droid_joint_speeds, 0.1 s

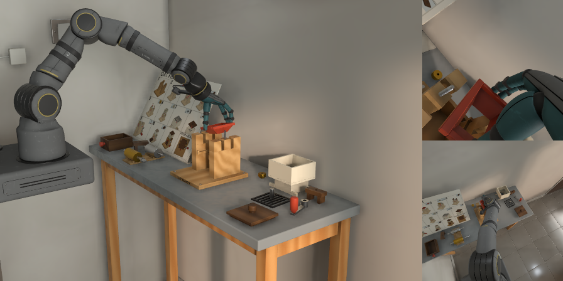R joints -14 34 -41 97 67 28 -72, 584 -136 172, 6 -12 -99, 100 5 6, 81, tips 13 -9 104, 18 86 105, 4 86 105. Torso joints 564. Base. Camera -382 -1525 610, 54 79 -28, 83 -56 -1

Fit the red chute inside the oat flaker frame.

[0.03, 0.06, 0.03, -0.01, 0.03, 0.01, 0.05, 0.17, 0.000, 0.000, 0.000, 0.000, 0.000, 0.000, 0.000, 0.000, 0.000, 0.000, 0.000, 0.000, 0.00]
